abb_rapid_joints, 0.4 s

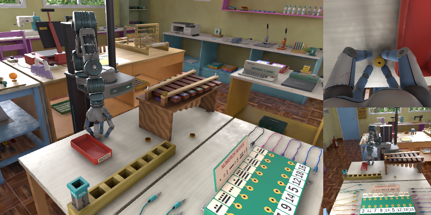R joints 75 -50 30 127 0 23 113, 381 -290 18, 1 0 -100, -75 -66 0, 41, tips 0 -30 157, 30 0 158, 0 30 158, -29 0 157. Torso joints 567. Base. Camera 1201 -846 642, -56 71 -44, 77 63 5
MoveAbsJ [75.0,-49.9,29.5,127.3,-0.2,22.9,113.3], vmax, fine, tool0;
g_MoveTo 41.0;
Set_thumb [0.0,-30.2,157.5];
Set_index [29.8,0.0,157.7];
Set_middle [0.0,29.8,157.6];
Set_ring [-29.4,0.0,157.4];
Set_torso [566.9];
Set_base [0.0,0.0,0.0];

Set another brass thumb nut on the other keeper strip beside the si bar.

MoveAbsJ [75.0,-49.9,29.5,127.4,-0.1,22.9,113.3], vmax, fine, tool0;
g_MoveTo 28.0;
Set_thumb [0.0,-22.8,157.5];
Set_index [21.8,0.0,157.7];
Set_middle [0.0,22.8,157.7];
Set_ring [-22.5,0.0,157.5];
